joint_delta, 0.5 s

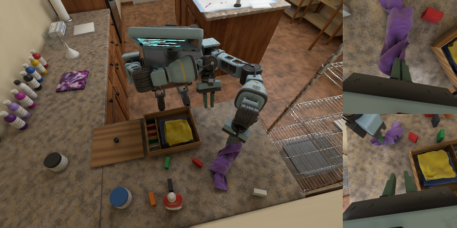R joints 147 -7 -85 89 83 -99 94, 467 116 1096, 56 -5 -82, -1 -100 5, 22. L joints 134 23 -92 61 101 -92 -12, 652 171 1019, 8 -11 -99, -77 -64 1, 2. Torso joints 362. Base. Camera 943 -136 1763, -57 7 -82, 19 98 -5

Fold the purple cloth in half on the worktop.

R500501500502500499501500 L500500500502500500501501 B506580500
